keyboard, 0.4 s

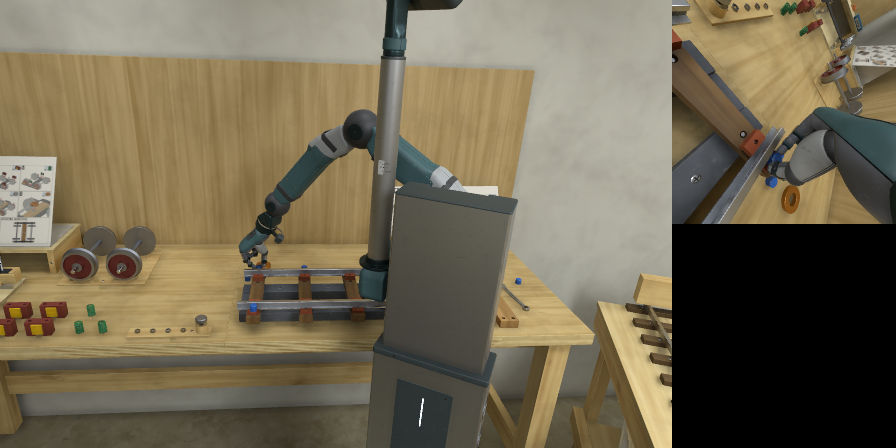R -222 696 1377, 20 94 29, -98 22 -3, 6, tips 16 33 124, 16 62 125, 7 45 63. Base. Camera 781, 1 37 93, 100 -4 0

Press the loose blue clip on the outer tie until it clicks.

> r4 w1 z6 thumb 0 -6 0 index 0 7 0
